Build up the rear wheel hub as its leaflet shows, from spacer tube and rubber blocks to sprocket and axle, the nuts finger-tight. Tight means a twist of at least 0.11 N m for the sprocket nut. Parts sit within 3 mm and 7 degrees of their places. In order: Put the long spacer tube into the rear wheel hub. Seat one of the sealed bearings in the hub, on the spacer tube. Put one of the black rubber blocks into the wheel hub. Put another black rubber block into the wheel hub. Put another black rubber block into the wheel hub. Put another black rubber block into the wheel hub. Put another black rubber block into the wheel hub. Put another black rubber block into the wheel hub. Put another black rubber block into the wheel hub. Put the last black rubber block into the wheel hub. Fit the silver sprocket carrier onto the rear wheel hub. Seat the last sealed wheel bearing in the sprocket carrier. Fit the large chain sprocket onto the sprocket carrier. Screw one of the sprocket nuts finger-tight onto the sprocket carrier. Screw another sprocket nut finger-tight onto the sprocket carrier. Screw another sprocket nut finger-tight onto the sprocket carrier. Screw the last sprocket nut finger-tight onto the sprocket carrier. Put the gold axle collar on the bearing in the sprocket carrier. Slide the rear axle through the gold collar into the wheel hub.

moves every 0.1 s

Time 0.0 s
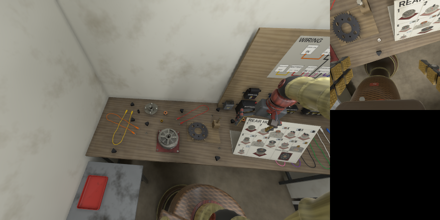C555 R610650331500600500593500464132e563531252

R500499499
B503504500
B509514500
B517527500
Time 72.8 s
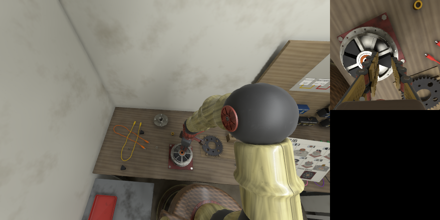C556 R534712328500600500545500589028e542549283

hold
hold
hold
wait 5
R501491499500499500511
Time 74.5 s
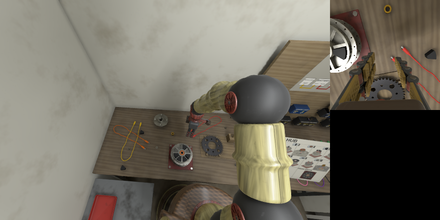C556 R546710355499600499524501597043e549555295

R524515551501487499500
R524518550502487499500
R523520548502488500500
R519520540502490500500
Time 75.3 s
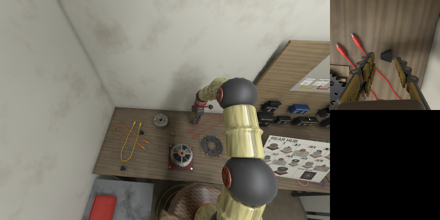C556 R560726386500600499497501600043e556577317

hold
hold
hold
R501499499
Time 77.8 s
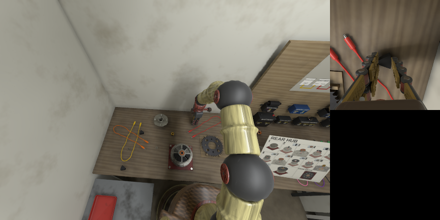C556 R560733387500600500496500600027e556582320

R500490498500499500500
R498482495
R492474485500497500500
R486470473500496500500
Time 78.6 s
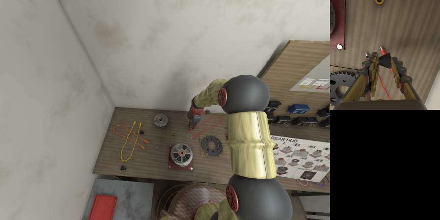C556 R548715366500600501485499599027e549562303

R472479449499494500500
R471480448498494501500
R471482448498493501500
R472485449499493501500
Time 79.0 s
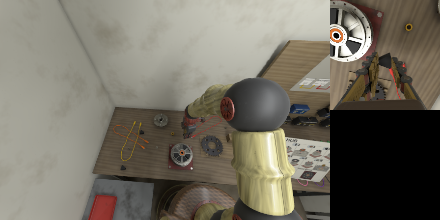C556 R536707345500600501476499597027e543550287

R476491455499495501500
R481497464499496500500
R488503476
R493507487499499501500
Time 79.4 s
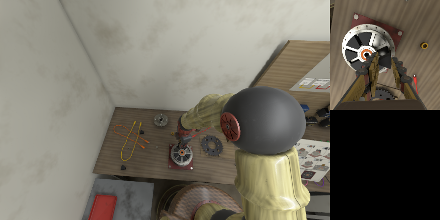C555 R527706330501600501470499595027e539546279

hold
R500501498
R501498499500500500500
hold
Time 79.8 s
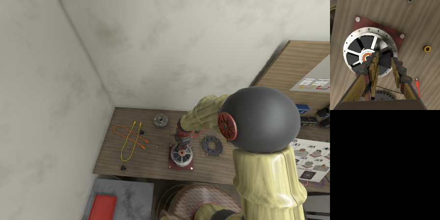C556 R526708328500600500469500595027e539547279

hold
R500498499
R500499499
R500503499
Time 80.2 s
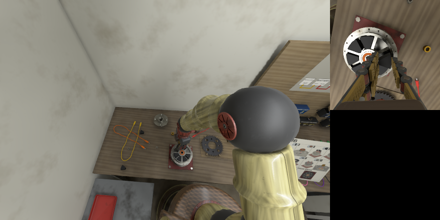C555 R526708329500600500469500595027e539547279

R501507499
R501508499
R501507499
R501504498
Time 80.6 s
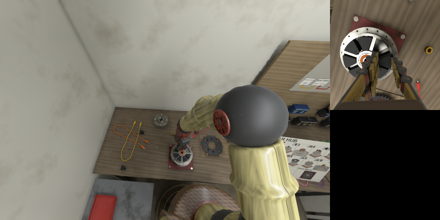C556 R526712329500600500469500595027e538549282

hold
hold
hold
R501499499500500500510
R501499499500500500505
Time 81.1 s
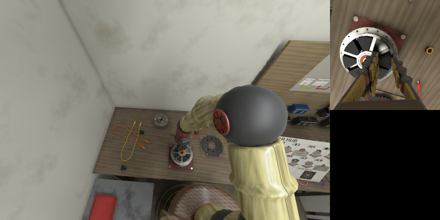C556 R526712329500600500469500595027e538550283

hold
hold
hold
hold
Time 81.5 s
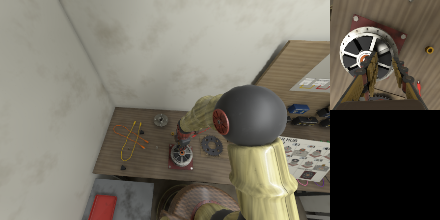C556 R526712329500600500469500595032e538550283

hold
hold
R499491498500500500511
R496484497500498500500
R485483494500494500500
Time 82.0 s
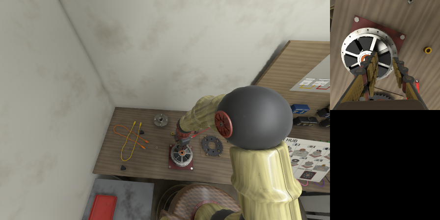C556 R525709328500600500468500595032e538548280

R471487490500491500500
R455492486500487500500
R445498483500484500500
R441503481500483501500
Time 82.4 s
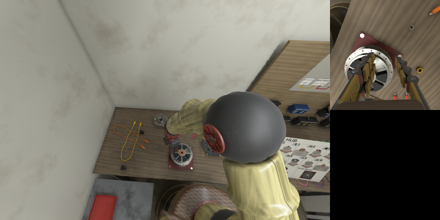C555 R507706324501600500451500587043e529547276

R440506481500483501500
R441508481499482501500
R441509481499482502500
R440510481500482502500
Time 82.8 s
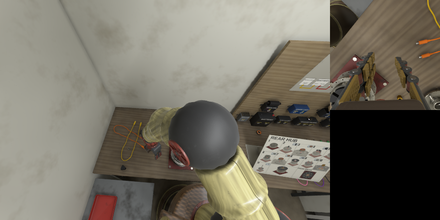C555 R482710316501600500431501572043e515551274

R440510480500482502500
R441511480499483501500
R441513481499483501500
R441515481499483502500
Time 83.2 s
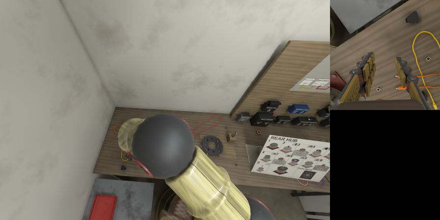C555 R456715308502600500414501551043e499558273

R444516482500483502500
R453516485500485502500
R464516488500488502500
R478514492500493501500
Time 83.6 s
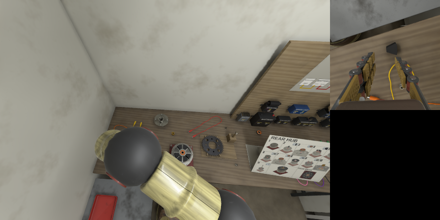C555 R436722302501600500405501532043e487567271

R489511495
R496506498
Re492501507
hold
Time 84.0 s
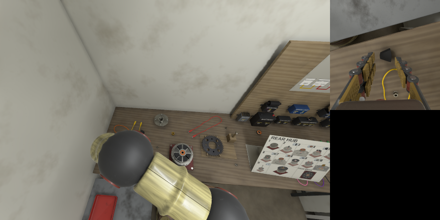C555 R433726301501600500404501530043e483569271

R500499499500500501500
hold
hold
R500506498
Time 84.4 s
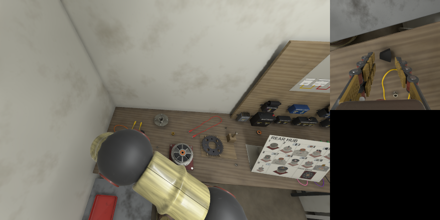C555 R432726301500600500404500530043e483569272

R499513497500499500500
R500515497
R500512498
R500506499
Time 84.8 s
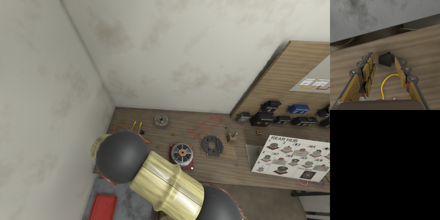C555 R432732301500600500404500529043e480574273

R501501499
hold
R501499498500500500460
R500499499500500500460
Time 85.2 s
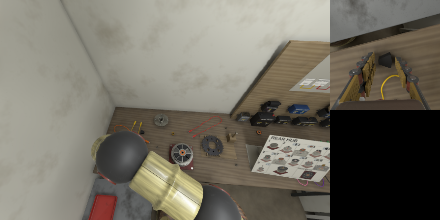C555 R432733301500600500404500529043e480574273

R501499499500500500460
hold
hold
R500498499500500500460
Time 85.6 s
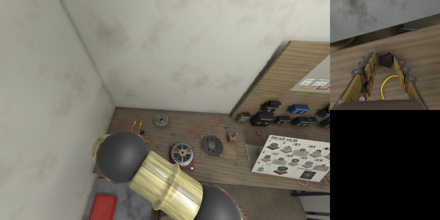C555 R432733301500600500404500529035e480574273

hold
hold
hold
hold
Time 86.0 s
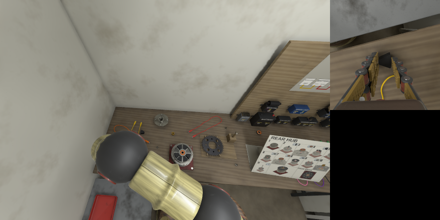C555 R432733301500600500404500529027e480574273

hold
hold
R503490499
R508481500
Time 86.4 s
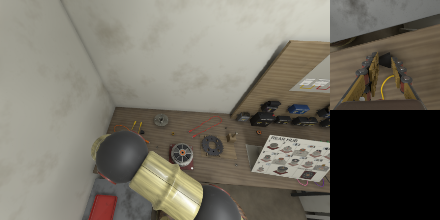C555 R433732301500600500404500529027e481573273

R521474504500501500500
R537472509500503500500
R550472513500504500500
R558474515500504499500
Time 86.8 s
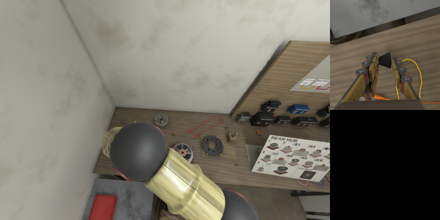C555 R447721305499600500405499532027e493562273

R561478515500503499500
R562480515500503499500
R562482515500504498500
R562482515500504498500
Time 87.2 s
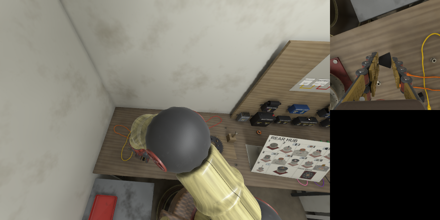C555 R473713311499600500407499537027e510553274

R563484516500504499500
R564485516501504499500
R564486516501504498500
R562488515500503498500
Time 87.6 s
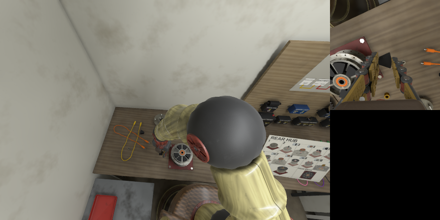C555 R499707318498600500409499542027e526546274

R555493514500503498500
R546498511500503498500
R531504507
R517507503
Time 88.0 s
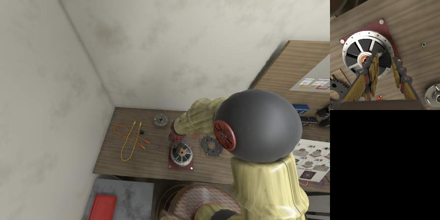C555 R519706323499600499411499546027e535545276

R506505501501500499500
hold
R501498499
hold
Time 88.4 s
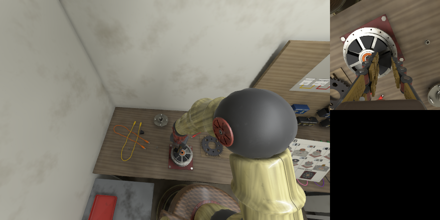C555 R520708324500600500411500546027e536546277

hold
hold
R500503499
R500507499500501500500
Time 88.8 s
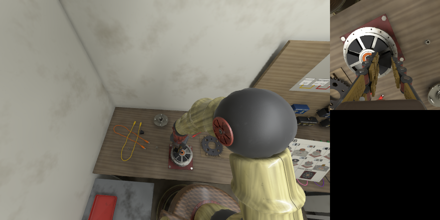C555 R520708324500600500411500546027e535547278

R500509499
R500507499
R501504498
hold
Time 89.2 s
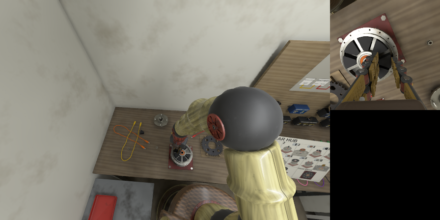C556 R520712324500600500412500547027e535549281

hold
hold
R500498499500500500510
R500498499500500500505
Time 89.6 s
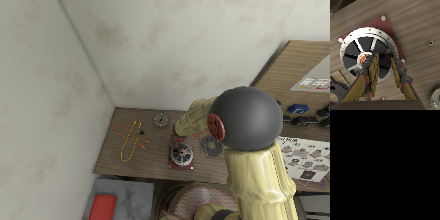C556 R520712324500600500412500547027e535549281

hold
hold
hold
hold
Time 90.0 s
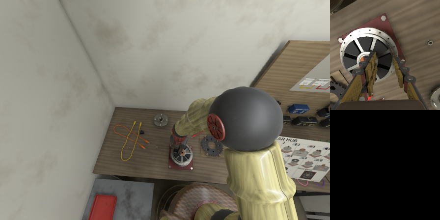C555 R520712324500600500412500547034e535549281

hold
hold
R500491499500499500511
R496484502
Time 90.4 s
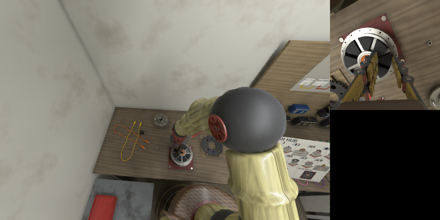C556 R520710324500600500411500546032e535548280

R485483510500498500500
R471487518500497500500
R457496527500496500500
R449503533500495500500
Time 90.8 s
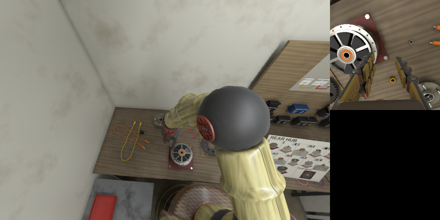C555 R505706334501600500409501542043e529548281

R446509535500494500500
R446511535500494501500
R446513534501494501500
R446514534501494501500
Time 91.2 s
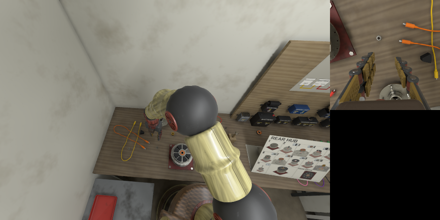C556 R482712349502600499406502533043e516559292

R447516534501494502500
R449519533501495502500
R456520528501495501500
R465520522501496501500
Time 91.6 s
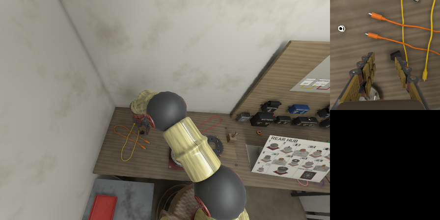C556 R462721362502600499403502526043e504574301

R479517513
R491513506501499502500
R498505501
R500500500
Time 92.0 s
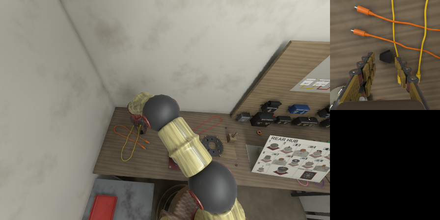C556 R458726365500600499403500524043e500581305

hold
hold
hold
R501506499
R501513499501499500500
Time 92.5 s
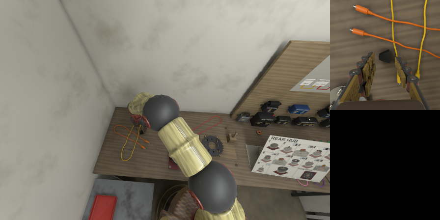C556 R457727366500600500403500524043e499582305

R501515498
R500511498
R501506498
hold
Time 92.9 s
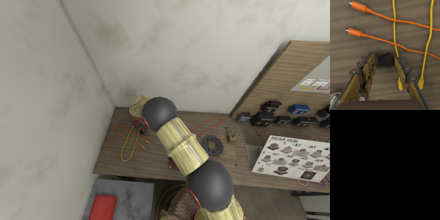C556 R458733365500600500403500523043e498586307

hold
R501498499500500500460
R501499499500500500460
R500499499500500500460
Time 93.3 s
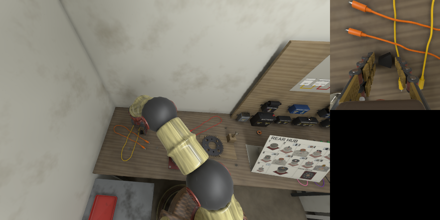C556 R458733365500600500403500523043e498586307

hold
R500498498500500500461
hold
R501498499
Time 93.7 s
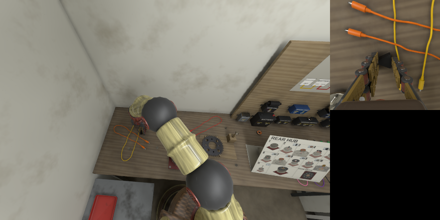C556 R457733365500600500403500523028e498586307

hold
hold
hold
R501490498500504500500
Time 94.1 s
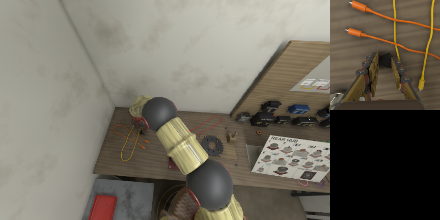C556 R458733365500600500403500523027e498586307

R503481497500509500500
R512471493501519500500
R524466487500529500500
R537465480500538500500
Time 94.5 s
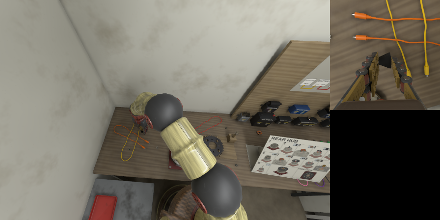C556 R463723362500600501413499549027e504576302

R546468475499544499500
R550473473499545499500
R552477472499546499500
R553480471499546499500
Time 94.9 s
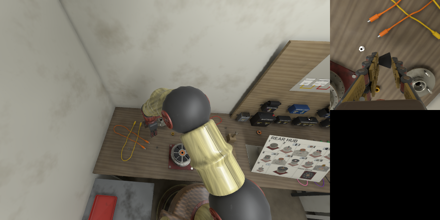C556 R483711352499600501462499592027e516561293

R554482471499546499500
R555483471499546499500
R556485470499546499500
R555486470499546499500
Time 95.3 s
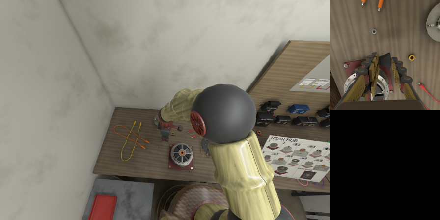C556 R506705340499600501530500596027e530550283

R555488470499546498500
R555492471499545498500
R553497472499544499500
R545504475499538499500
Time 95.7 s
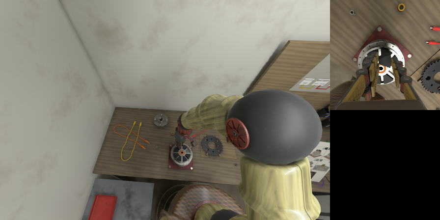C555 R528702328499600501583501556026e541544274

R535510480499529499500
R521512489499517499500
R509512495
R503507498500501499500
